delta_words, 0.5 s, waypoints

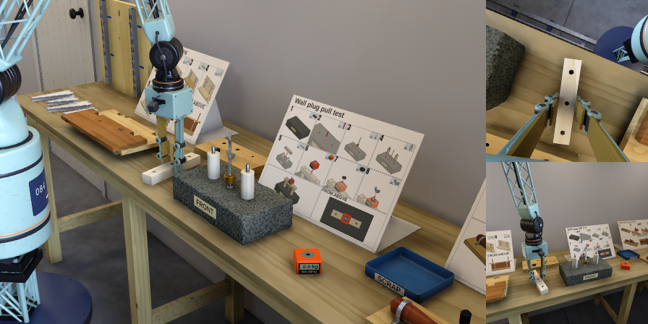R -210 736 1705, 0 100 0, -78 0 62, 39. Base. Camera 766, 0 39 92, 100 -1 0

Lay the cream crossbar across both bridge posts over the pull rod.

R right 6 up 89 near 40 ccw 16 close 38 B500500500
